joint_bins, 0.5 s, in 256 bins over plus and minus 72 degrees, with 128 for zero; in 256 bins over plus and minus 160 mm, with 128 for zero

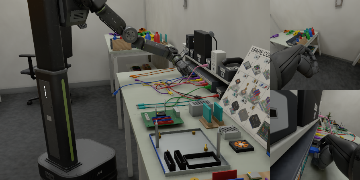R joints 32 20 32 30 -67 -64 140, 423 -646 17, 21 -53 -82, -73 -64 23, 1, tips 11 31 89, 15 52 93, 6 37 55, -9 36 48, -18 35 44. L joints 121 -2 137 127 -63 -76 -112, 419 306 259, 5 -50 -87, -99 -11 0, 0, tips 14 -32 90, 16 -49 92, 5 -36 59, -8 -35 52, -18 -33 47. Torso joints 822. Base. Camera -1125 -1625 519, 70 65 -30, 67 -74 -6

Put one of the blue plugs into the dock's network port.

116 120 133 158 133 123 113 32 128 118 131 126 139 132 127 127 133 128 127 134 129 128 130 132 136 133 131 135 137 123 64 127 134 127 127 124 127 128 128 130 128 128 129 128 128 129 128 128 128 128
